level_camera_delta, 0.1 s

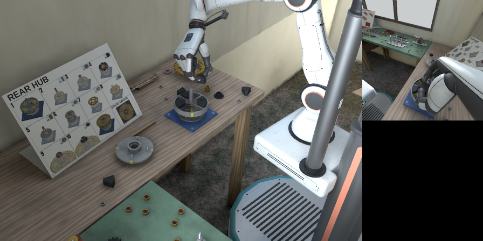R 68 801 1210, 29 91 -31, -65 -5 -76, 9, tips 25 44 154, 26 85 156, 9 64 89, -14 61 79, -31 59 72. Base. Camera 957, -1 64 77, 100 1 0

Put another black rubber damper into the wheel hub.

R451488503499486501491t500507497i501494497m500499501r500500500l501500500 B500500500
